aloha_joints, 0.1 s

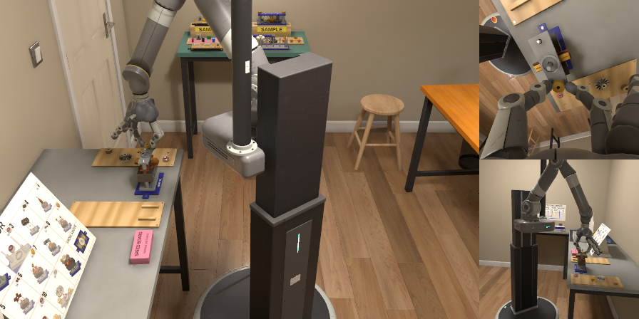R joints -27 29 8 124 -16 33 5, 418 249 980, 0 0 -100, 88 48 0, 23, tips 0 -25 176, 30 124 157, 0 22 179, -30 124 157. Torso joints 879. Base. Camera -1010 834 1863, 69 -49 -54, -58 -82 -1
[-0.476, 0.499, 0.145, 2.163, -0.285, 0.568, 0.081, 0.15, 0.000, -0.025, 0.176, 0.030, 0.124, 0.157, 0.000, 0.022, 0.179, -0.030, 0.124, 0.157, 0.879, 0.000, 0.000, 0.000]

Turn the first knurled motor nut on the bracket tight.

[-0.476, 0.499, 0.145, 2.164, -0.285, 0.566, 0.082, 0.04, 0.000, -0.024, 0.175, 0.030, 0.124, 0.157, 0.000, 0.015, 0.178, -0.030, 0.124, 0.157, 0.879, 0.000, 0.000, 0.000]
